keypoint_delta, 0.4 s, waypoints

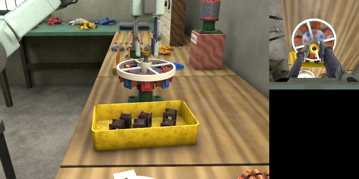R 32 150 658, 0 100 0, 99 0 13, 34. Base. Camera 328, 0 38 92, 100 1 0

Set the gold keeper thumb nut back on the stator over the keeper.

R500510500510500501490500498 B500500500
